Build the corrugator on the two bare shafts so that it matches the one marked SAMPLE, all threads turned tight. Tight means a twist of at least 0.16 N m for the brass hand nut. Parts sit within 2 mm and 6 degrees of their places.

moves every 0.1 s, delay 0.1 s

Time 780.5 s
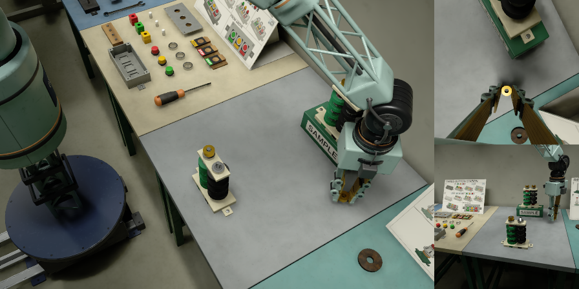C553 R587726378501600499599499489029e496567407

R468470501501482501500
R467473501501481502500
R466475501501481503500
R465476501500481503500
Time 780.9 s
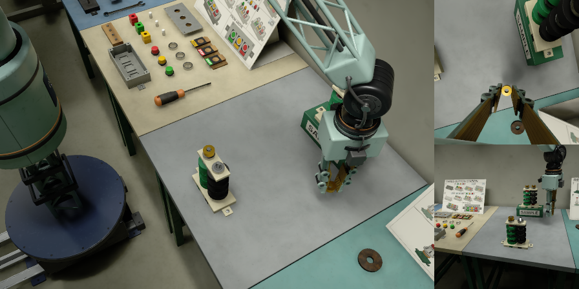C553 R574714379503600500599498516029e487549407

R465477501500481503500
R464477501500481502500
R463478501501481503500
R463479501501481503500
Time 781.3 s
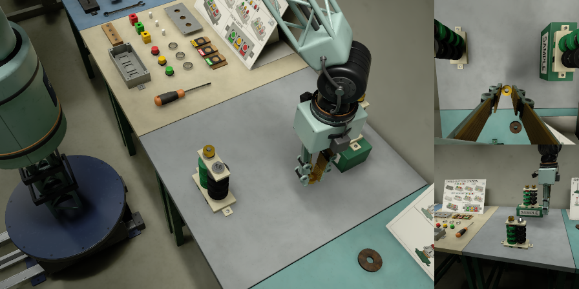C553 R559705379502600499591498542029e478534408

R463480501501481503500
R462481501500481502500
R462482501500481502500
R461483501500481502500
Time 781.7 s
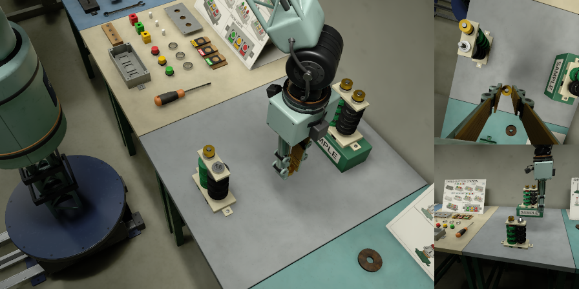C553 R544697380502600499576499565029e468522408

R461483502500481502500
R461485502501482502500
R460487502501482503500
R459490501500481503500
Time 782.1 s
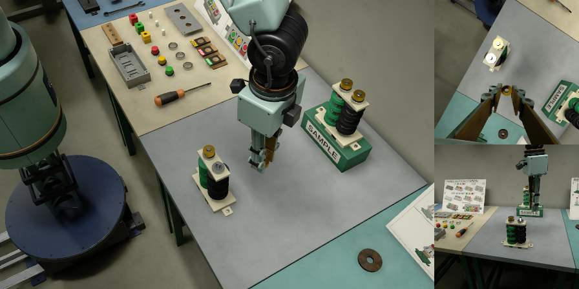C553 R528690381502600500556499583029e458511409

R459492501500481502500
R460498501500482502500
R464503501500484502500
R475506500500491502500
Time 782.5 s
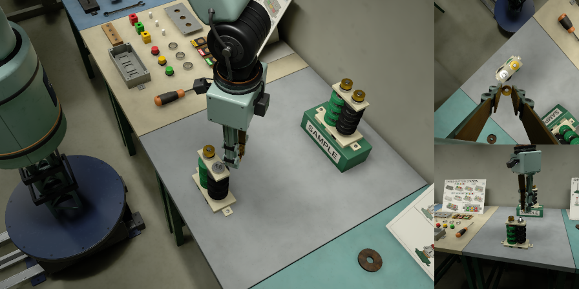C553 R511688381502600500532500595029e450505408

R485506500500497502500
R494505500
hold
hold
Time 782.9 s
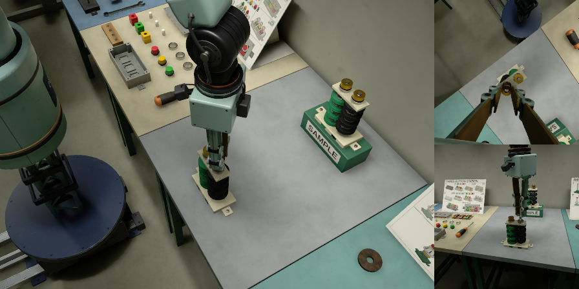C553 R505690382500600500527500596029e450505408

hold
R500500500
R500502500
R500504500
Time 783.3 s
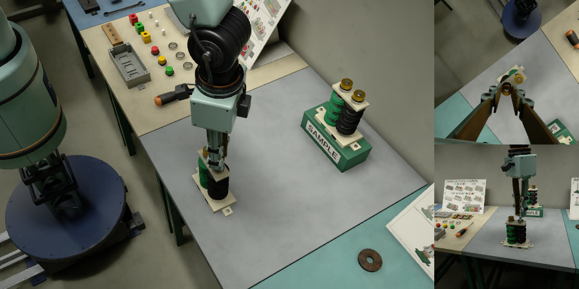C553 R505691382500600500527500596029e450505408

R500505500
R500505500
R500505500
R500506500
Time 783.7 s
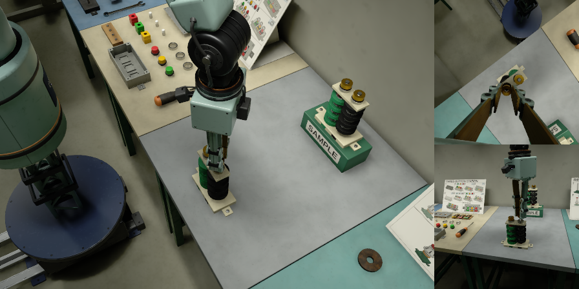C553 R505693382500600500527500596029e451506407

R500505500
R500504500
R500503500
hold
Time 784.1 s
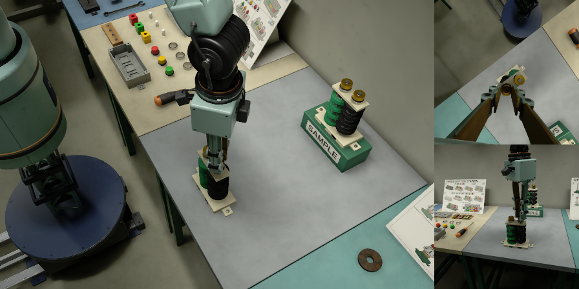C553 R505694382500600500527500596029e452507407

R500500500
hold
hold
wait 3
R501500499501517500500
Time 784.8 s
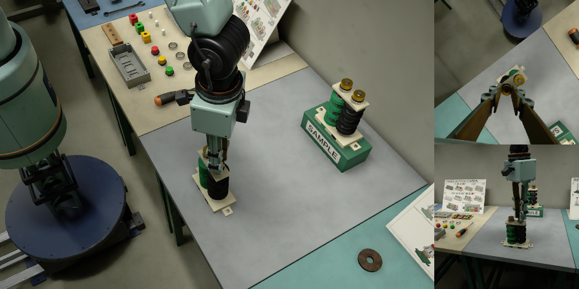C553 R505694382500600500527500596029e452507407

R501500499501534500500
R501500499500542500500
R501500499500542499500
R501500499500543499500
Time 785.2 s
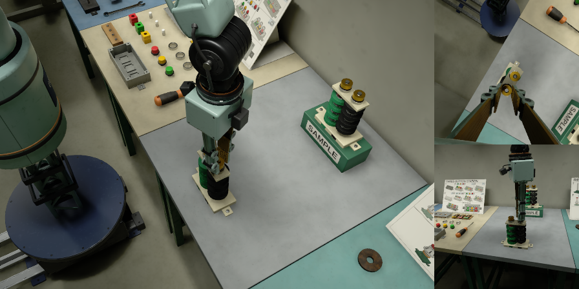C553 R505694382500600500572500569029e452507406

R501500499500543500500
R501500499500543500500
R501500499500543500500
R501500499500543500500
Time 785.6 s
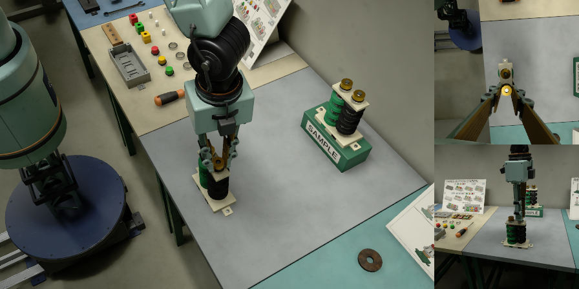C553 R505695382500600501599500515029e452507406

R501501499499540500510
R501500499499528500508
R501500499500514500500
R500500500
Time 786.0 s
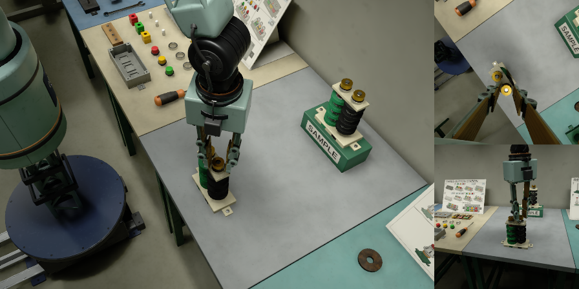C553 R506695381500600500597500474037e452508406

hold
hold
R500500500500500500500
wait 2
R500500500500483500500
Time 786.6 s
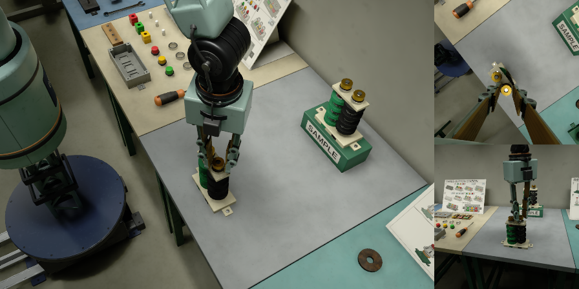C553 R506695381500600500596500473037e452508406

R500500500500466500500
R500500500500457500500
R500500500500457500500
R500500500500458500500
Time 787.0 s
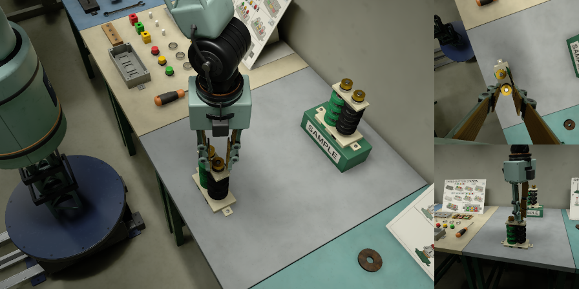C553 R505695381500600500598500519037e453508406

R500500500500458500500
R500499500500458500500
R500499500500458500500
R500500500500458500500
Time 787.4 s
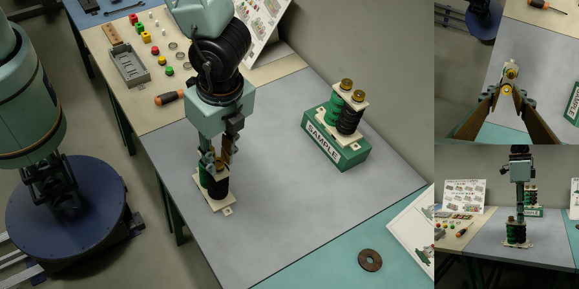C553 R506694381500600500569500572037e452508406

R500501500500460500483
R500500500500473500500
hold
R500500500500513500500
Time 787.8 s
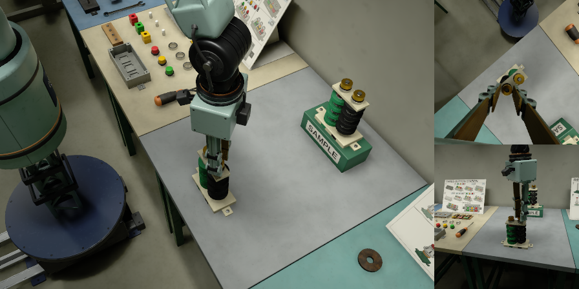C553 R506695382500600500529500596030e453508406

R500500500500532500500
R500500500500542500500
R500500500500544500500
R500500500500543500500
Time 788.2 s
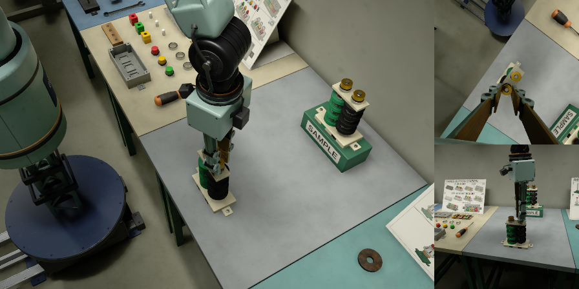C553 R505695381500600500567500574029e452508406

R500500500500542500500
R500500500500542500500
R500500500500543500500
R500500500500542500500
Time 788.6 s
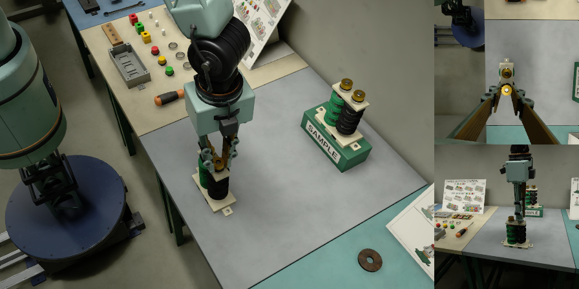C553 R505695381500600500598500522029e452507406

R501500500500540500510
R501500500500527500508
hold
R500500500500487500500
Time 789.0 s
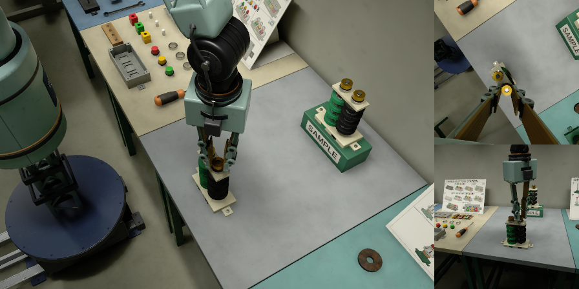C553 R505695381500600500597500475037e452507406

R500500500500468500500
R500500500500458500500
R500500500500457500500
R500500500500457500500
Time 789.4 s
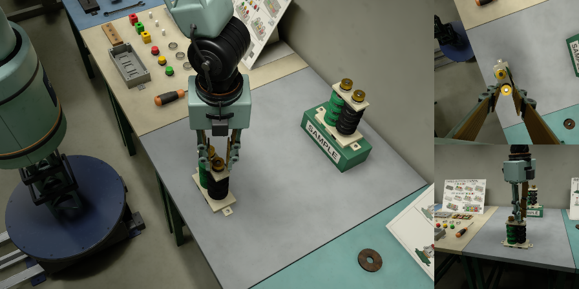C553 R506695381500600500598500519037e452508406

R500500500500458500500
R500500500500458500500
R500500500500457500500
R500500500500457500500
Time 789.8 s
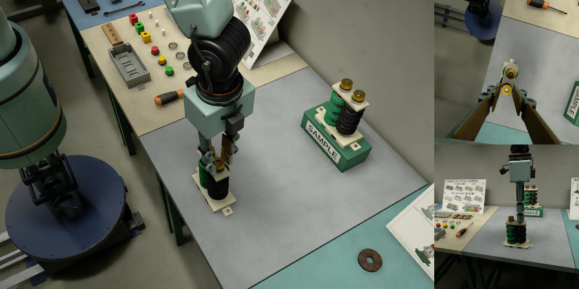C553 R505695381500600500569500572037e452508406

R500500500500460500483
R500500500500473500500
R500500500500490500500
R500500500500513500500
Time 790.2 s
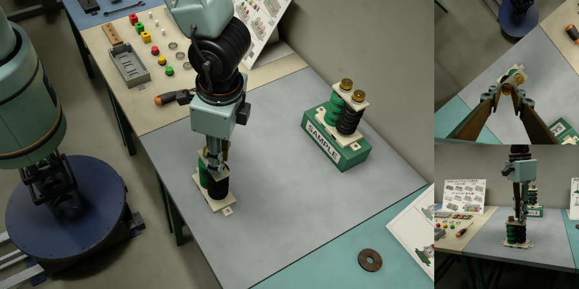C553 R506695382500600500528500596028e453508406

R500500500500532500500
R500500500500542500500
R500500500500543500500
R500500500500543500500
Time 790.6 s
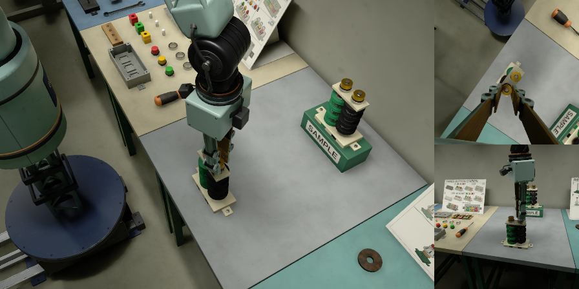C553 R505695381500600500567500574028e452508406

R500500500500543500500
R500500500500543500500
R500500500500542500500
R500500500500542500500
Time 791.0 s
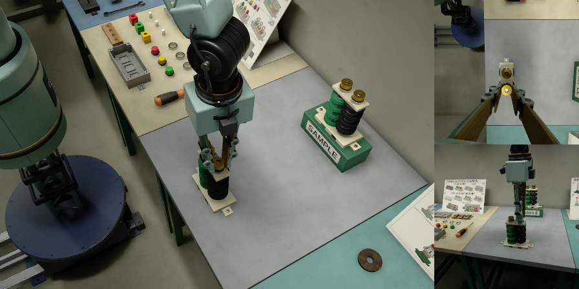C553 R505695381500600500598500521028e452507406

R501500500501540500510
R501500500500527500509
R501500500500513500500
hold
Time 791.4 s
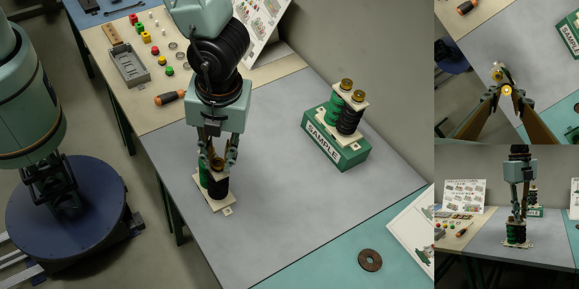C553 R505695381500600500597500475037e452508406

hold
hold
hold
R500500500500483500500
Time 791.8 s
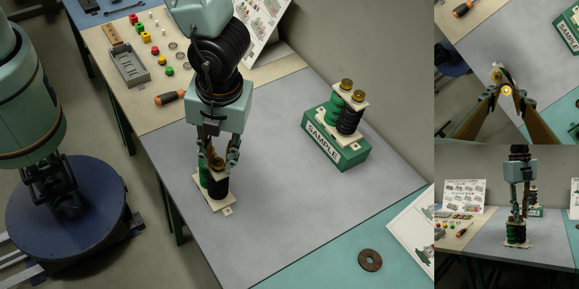C553 R505695381500600500596500473037e452508406

R500499500500466500500
R500499500500458500500
R500500500500458500500
R500501500500457500500
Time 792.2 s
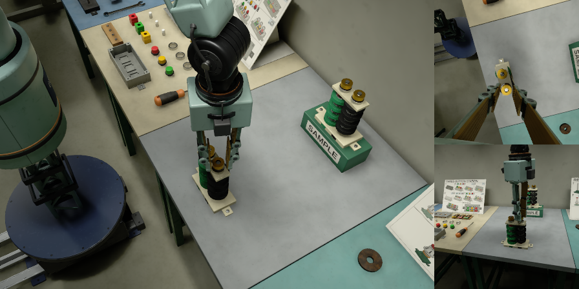C553 R505694381500600500596500526037e452507406

R500500500500457500500
R500499500500458500500
R500500500500458500500
R500500500500457500500
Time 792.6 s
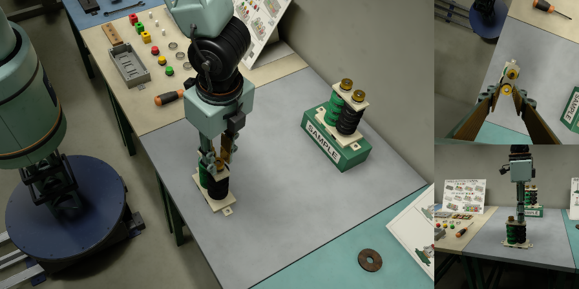C553 R505694381500600500563500577037e452507406

R500500500500460500483
R500500500500473500500
R500500500500490500500
R500500500500513500500
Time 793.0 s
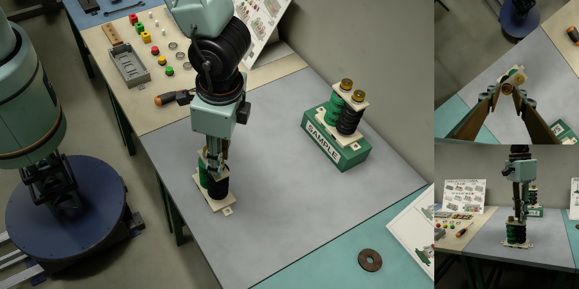C553 R506695382500600501529500596029e452508406

R500500500500532500500
R500500500500542500500
R500500500500543500500
R500500500500543500500
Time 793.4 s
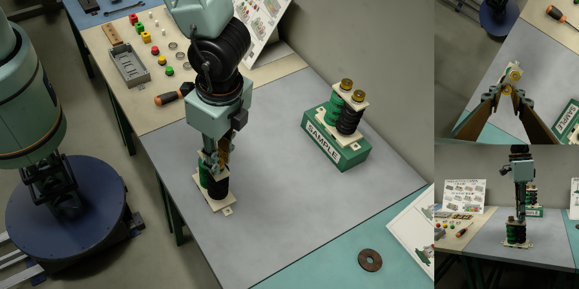C553 R505695381500600500573500569029e452508406

R500500500500542500500
R500500500500542501500
R500500500500542501500
R500500500500543500500
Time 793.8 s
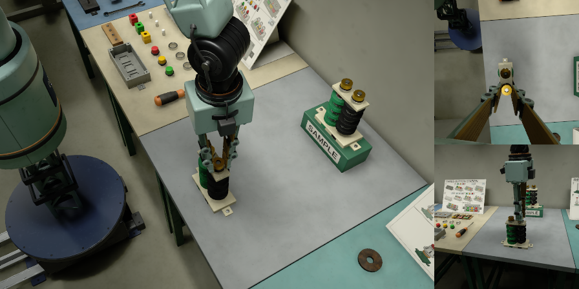C553 R505695381500600500599500515029e453508406

R500500500500540500510
R501500500500528500508
R501500500500511500500
R500499501500487500500
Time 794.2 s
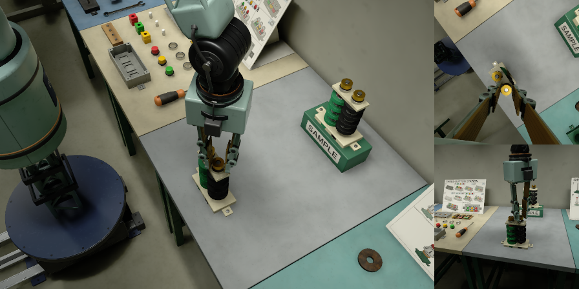C553 R506695381500600500597500474039e453508406

R500499500500467500500
R500500500500458500500
R500500500500457500500
R500500500500457500500
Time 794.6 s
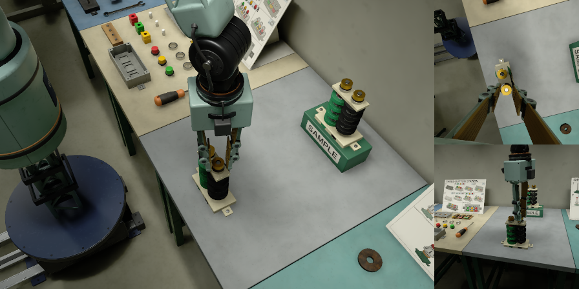C553 R505695381500600500596500527037e453508406

R500500500500458500500
R500500500500458500500
R500500500500458500500
R500500500500457500500
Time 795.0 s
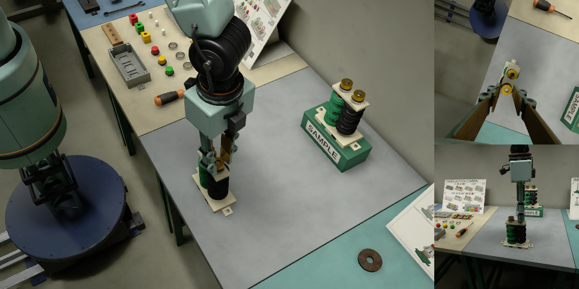C553 R506695381500600500563500577037e453508406

R500500500501460500483
R500500500501473500500
R500500500500490500500
R500500500500513500500
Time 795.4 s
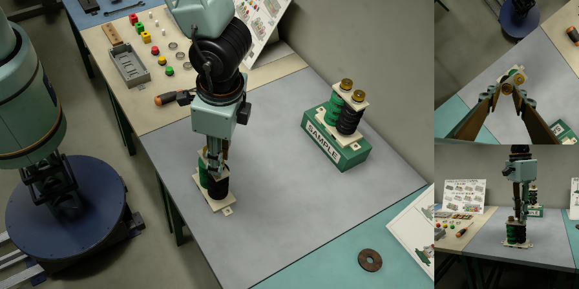C553 R506695382500600501529499596030e452508406

R500500500499532500500
R500500500499541500500
R500500500500543500500
R500500500500543500500
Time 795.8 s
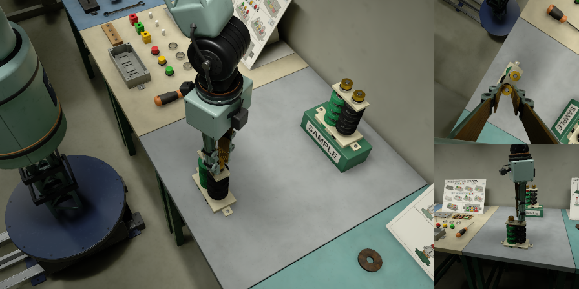C553 R505695381500600500572500569029e452507406

R500500500500543501500
R500500500500542500500
R500500500501542500500
R500500500500542500500
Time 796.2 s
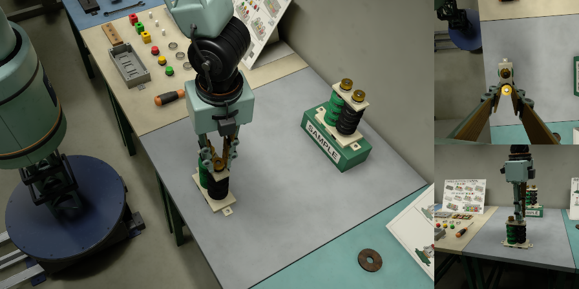C553 R505695381500600501599500514029e452508406

R500500500499540500510
R501500500500528500508
R501500500501513500500
R500500500501504500500
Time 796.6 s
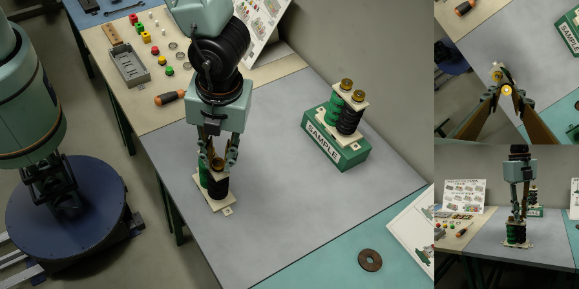C553 R506695381500600500596500474037e452508406

hold
R500500500
hold
hold
hold
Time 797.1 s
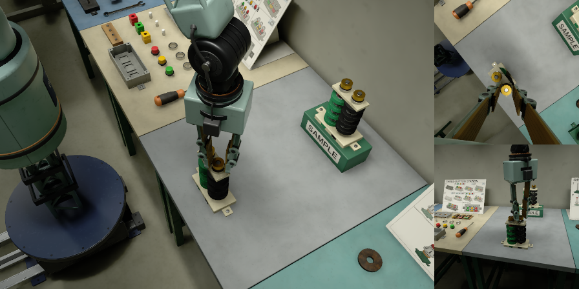C553 R505695381500600501596500473037e452508406

R500500500500482500500
R500500500500465500500
R500500500500457500500
R500500500500458500500
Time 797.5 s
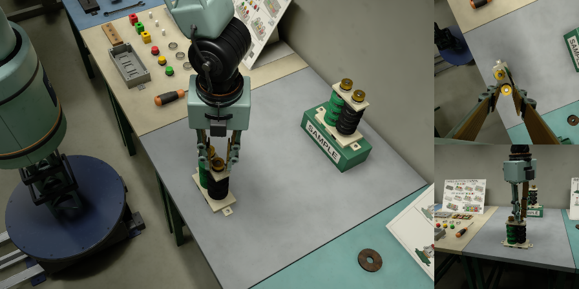C553 R505695381500600501599500512037e452508406

R500500500500458500500
R500500500500458500500
R500500500500458499500
R500500500500457499500
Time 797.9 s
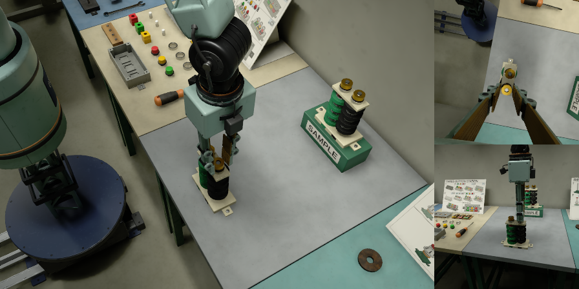C553 R506695381500600501575500567037e452508406

R500500500500457500500
R500500500500460500483
R500500500500473500500
R500499500500490500500
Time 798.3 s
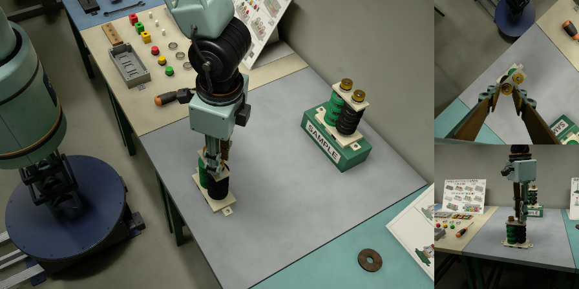C553 R505695381500600501530499595037e452508406

R500500500500513500500
R500500500500532500500
R500500500500542500500
R500500500500544500500
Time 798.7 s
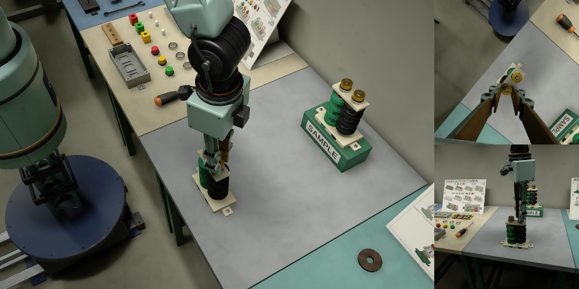C553 R505695382500600500561500579029e452507406

R500500500500543500500
R500500500500542500500
R500500500500542500500
R500500500500543500500
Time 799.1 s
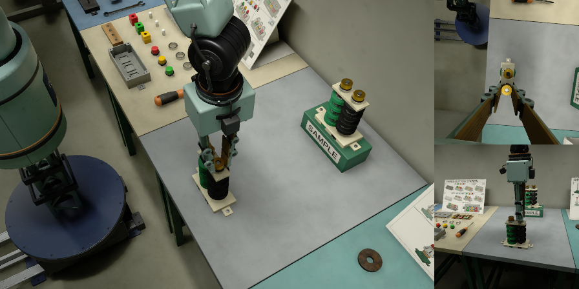C553 R505695381500600500596500529029e452507406

R501500500500543500500
R501500500500540500510
R501500500501527500508
R501500500501510500500
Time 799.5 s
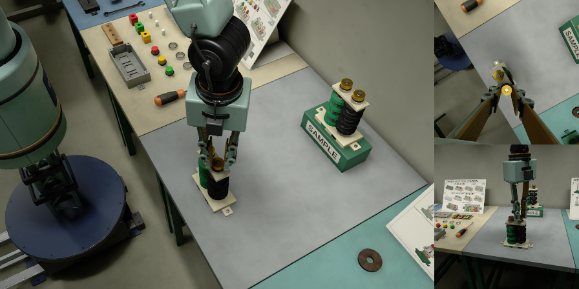C553 R505695381500600500597500476030e452508406

R501500500500487500500
R500500500500468500500
R500500500500458500500
R500500500500457500500
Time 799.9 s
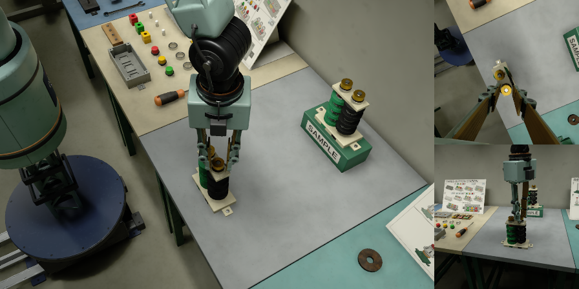C553 R506695381500600500599500511037e453508406

R500500500500457500500
R500500500500457500500
R500500500500458499500
R500500500500458499500
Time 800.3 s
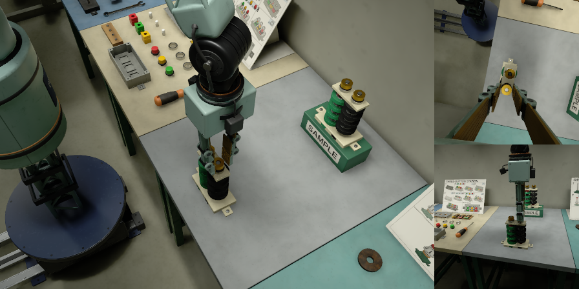C553 R506695381500600500574500567037e453508406

R499499500500458500500
R500500500500460500483
R500500500500473500500
hold
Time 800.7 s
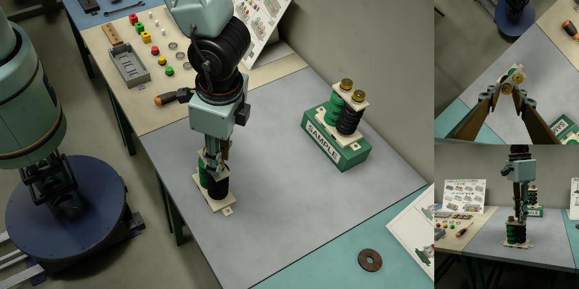C553 R505695382500600500530500595030e452507406

R500500500500513500500
R500500500500532500500
R500500500500542500500
R500500500500543500500
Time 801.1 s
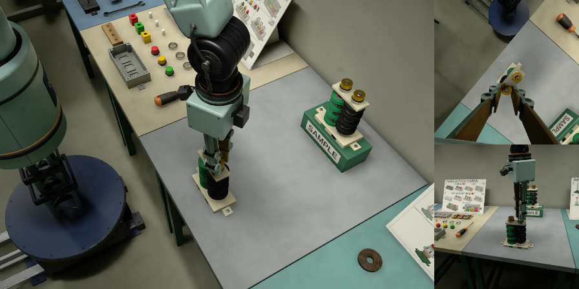C553 R505695382500600500561500579029e452507406

R500500500500543500500
R500500500500542501500
R500500500500542500500
R500500500500543500500
